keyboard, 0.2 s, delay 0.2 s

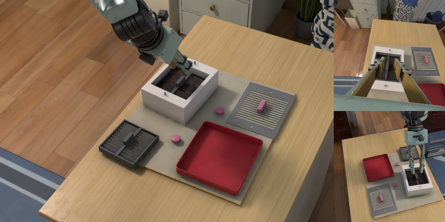R -11 1045 1182, 32 83 45, 82 -1 -58, 38. Camera 2001, -3 73 69, 100 5 0

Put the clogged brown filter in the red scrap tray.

-
